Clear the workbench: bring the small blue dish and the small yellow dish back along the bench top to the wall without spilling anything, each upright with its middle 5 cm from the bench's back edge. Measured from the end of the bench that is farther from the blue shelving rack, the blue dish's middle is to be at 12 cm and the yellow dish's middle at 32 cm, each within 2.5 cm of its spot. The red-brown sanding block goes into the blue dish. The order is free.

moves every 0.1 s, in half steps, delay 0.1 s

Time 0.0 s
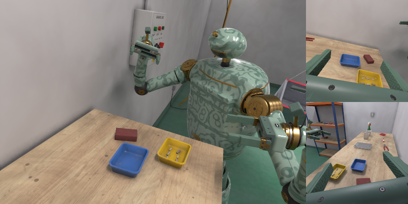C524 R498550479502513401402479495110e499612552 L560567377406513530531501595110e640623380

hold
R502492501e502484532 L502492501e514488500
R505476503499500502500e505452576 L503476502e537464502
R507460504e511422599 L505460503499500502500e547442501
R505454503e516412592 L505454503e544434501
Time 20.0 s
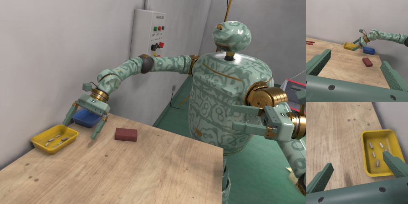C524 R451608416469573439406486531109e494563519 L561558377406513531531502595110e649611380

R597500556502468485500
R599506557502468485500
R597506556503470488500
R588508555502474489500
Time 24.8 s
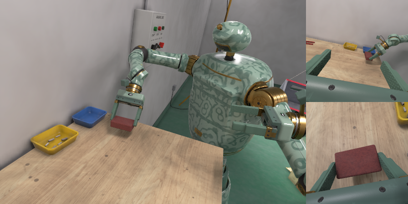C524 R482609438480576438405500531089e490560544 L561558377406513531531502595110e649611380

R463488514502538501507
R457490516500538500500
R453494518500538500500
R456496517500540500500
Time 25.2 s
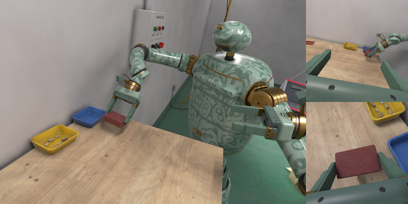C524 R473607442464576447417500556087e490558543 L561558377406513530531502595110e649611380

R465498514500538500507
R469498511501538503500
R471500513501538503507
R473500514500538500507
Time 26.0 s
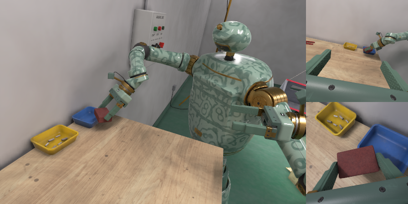C524 R460607448440576475461500592080e492554533 L561558377406513530531502595110e649611380

R477500518500538500507
R478500520500538500507
R480500521500538500507e510486466
R482500522502538501500e512480465
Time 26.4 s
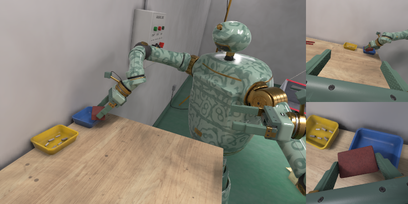C524 R455608452436576492488500599077e493552527 L561558378406513530531502595110e649611380

R483502523502538501507e511488467
R483502523500538500500e510494473
R484502525500538500507
R488500528500538500500
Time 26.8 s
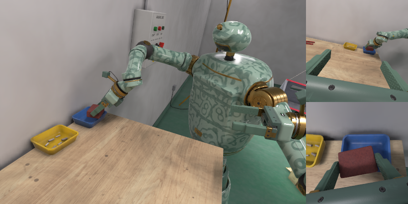C524 R451608457436576511517500599075e495550521 L561558377406513530531502595110e649611380

R491502525500536500507
R496502518500522500500
R499500506502508501507
hold
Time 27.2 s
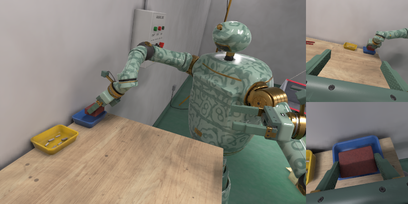C524 R450609460439576522533500594073e496550517 L561558377406513530531502595110e649611380

R502498501500500500507
R499500502
R485514505500500500507
R471528508
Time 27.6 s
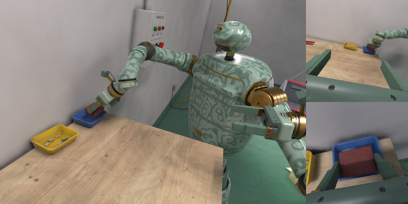C524 R449610460439576522534499594072e496551517 L561558378406513531531502595110e649611380

R474540507
R488544504499500502507
R497538501
R500528500
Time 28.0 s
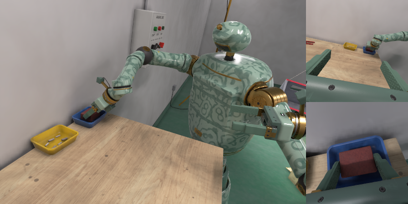C524 R445618461439576522534500594071e496557517 L561558377406513530531502595110e649611380

R502516501
R502504501500500500507
hold
hold
R502500501500500500522
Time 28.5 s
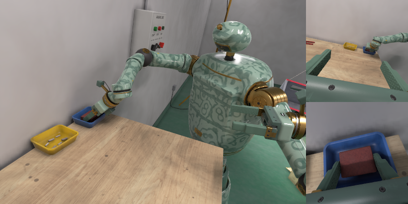C524 R445620461439576522534500594070e496559517 L561558377406513531531502595110e649611380

hold
hold
hold
R500486500
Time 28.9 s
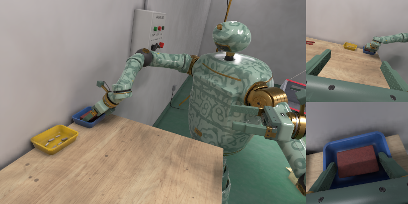C524 R445621461439576522534500594092e496559517 L561558377406513530531502595110e649611380

R500464500
R505436503
R514416508500498500500
R533410516500492500500
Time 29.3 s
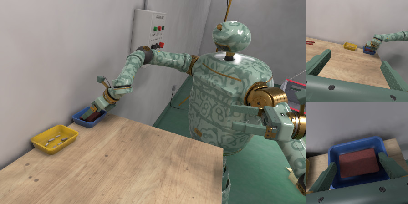C524 R446611462439576522533500594092e496551519 L561558377406513531531502595110e649611380

R560422525499486497500
R576436533501480498500
R578446534500480500500
R569456529500484500500
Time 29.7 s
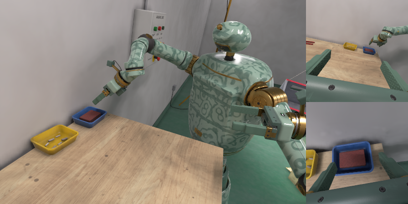C524 R458596467437576514522500598092e496538531 L561558378406513531531502595110e649611380

R558464524501486498500
R539478517501490498500
R518490509
R505498503
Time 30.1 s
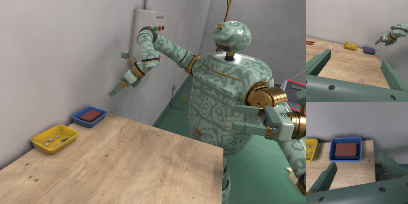C524 R469589471436576508513500599092e497533538 L561558378406513531531502595110e649611380

hold
hold
hold
hold
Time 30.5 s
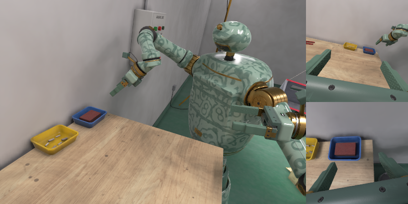C524 R469589471436576509513500599092e497533537 L561558377406513531531502595110e649611380

hold
hold
hold
hold
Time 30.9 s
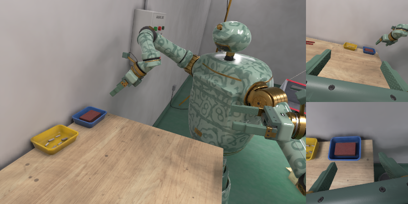C524 R469589471436576509513500599092e497533537 L561558377406513531531502595110e649611380

hold
hold
hold
hold
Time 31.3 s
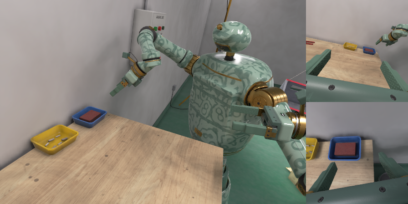C524 R469589471436576509513500599092e497533537 L561558377406513531531502595110e649611380

done
